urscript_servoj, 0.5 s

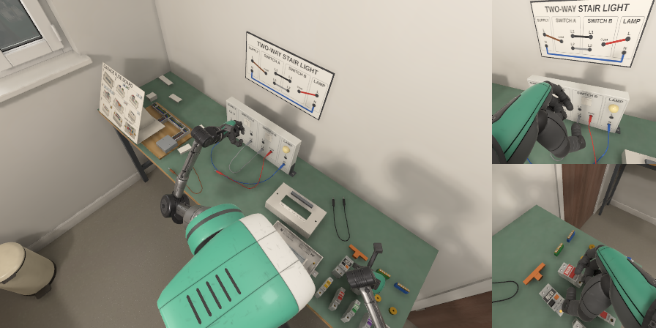R joints 75 48 -70 128 49 -99 137, 459 -102 175, 24 46 -86, 57 -78 -26, 14, tips 18 27 107, 17 68 108, 6 44 74, -10 40 66, -21 39 59. L joints -25 44 87 132 71 -91 52, 293 524 345, 57 -25 -78, -56 -81 -16, 13, tips 17 -27 106, 17 -67 107, 7 -43 74, -10 -40 66, -22 -39 60. Torso joints 290. Base. Camera -48 -114 1146, 29 52 -80, 89 -46 2
servoj([1.3082, 0.8436, -1.2228, 2.2385, 0.8615, -1.7282, 2.3969]) # right
rq_move(218) # right
set_thumb([0.018, 0.027, 0.107]) # right
set_index([0.017, 0.068, 0.108]) # right
set_middle([0.006, 0.044, 0.074]) # right
set_ring([-0.010, 0.040, 0.066]) # right
set_little([-0.021, 0.039, 0.059]) # right
servoj([-0.4351, 0.7679, 1.5178, 2.3059, 1.2358, -1.5828, 0.9119]) # left
rq_move(220) # left
set_thumb([0.017, -0.027, 0.106]) # left
set_index([0.017, -0.067, 0.107]) # left
set_middle([0.007, -0.043, 0.074]) # left
set_ring([-0.010, -0.040, 0.066]) # left
set_little([-0.022, -0.039, 0.060]) # left
set_torso([0.290])
set_base([0.000, 0.000, 0.0000])

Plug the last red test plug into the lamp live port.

servoj([1.3090, 0.8409, -1.2235, 2.2383, 0.8608, -1.7308, 2.3982]) # right
set_thumb([0.018, 0.026, 0.108]) # right
set_index([0.017, 0.067, 0.108]) # right
set_ring([-0.010, 0.040, 0.065]) # right
servoj([-0.4348, 0.7669, 1.5180, 2.3038, 1.2367, -1.5821, 0.9096]) # left
set_index([0.017, -0.068, 0.107]) # left
set_little([-0.021, -0.039, 0.060]) # left
set_base([-0.015, 0.063, 0.0352])
